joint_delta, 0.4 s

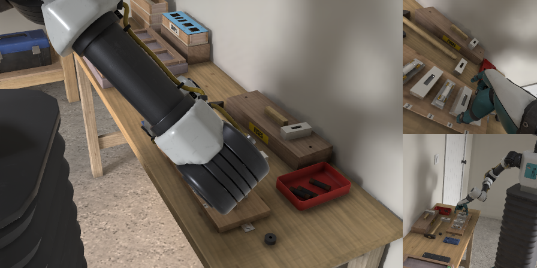R joints -36 41 118 -3 -79 98, 235 -461 875, -1 2 -100, 32 -95 -3, 62, tips 15 -6 124, 15 99 125, 6 43 74, -10 41 64, -22 40 58. Torso joints 462. Base. Camera -588 -323 1504, 83 -9 -55, -10 -99 1

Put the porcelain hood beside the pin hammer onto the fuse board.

R592555398572543460500t500500500i500500500m500500500r500499502l500499501 B500500500
